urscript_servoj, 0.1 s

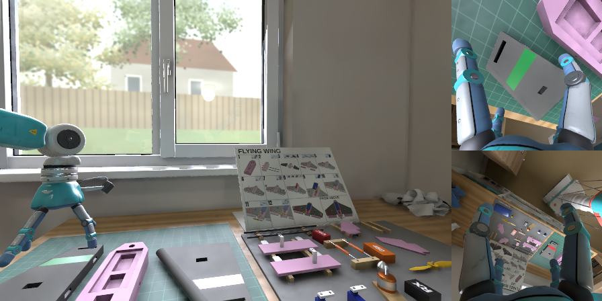R joints 154 84 -123 78 -54 115 108, 373 -444 484, 0 0 -100, 0 100 0, 126, tips 0 -73 123, 72 0 123, 0 72 123, -72 0 123. L joints 79 60 -84 70 -77 81 -65, 537 366 72, -11 -6 -99, 2 -100 5, 126, tips 0 70 124, 95 0 110, 0 -69 124, -95 0 110. Torso joints 412. Base. Head 3 2. Camera 168 4 274, 100 5 -3, 5 -100 0
servoj([2.6889, 1.4700, -2.1500, 1.3668, -0.9489, 2.0027, 1.8858]) # right
rq_move(0) # right
set_thumb([0.000, -0.073, 0.123]) # right
set_index([0.072, 0.000, 0.123]) # right
set_middle([0.000, 0.072, 0.123]) # right
set_ring([-0.072, 0.000, 0.123]) # right
servoj([1.3774, 1.0443, -1.4646, 1.2244, -1.3411, 1.4081, -1.1269]) # left
rq_move(0) # left
set_thumb([0.000, 0.070, 0.124]) # left
set_index([0.095, 0.000, 0.110]) # left
set_middle([0.000, -0.069, 0.124]) # left
set_ring([-0.095, 0.000, 0.110]) # left
set_torso([0.412])
set_base([0.000, 0.000, 0.0000])
set_head([0.0490, 0.0262])

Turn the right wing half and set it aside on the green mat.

servoj([1.3531, 1.0269, -1.4682, 1.2071, -1.3510, 1.3835, -1.1353]) # left
rq_move(1) # left
set_index([0.096, 0.000, 0.108]) # left
set_ring([-0.096, 0.000, 0.108]) # left
set_base([0.000, 0.000, -0.0001])
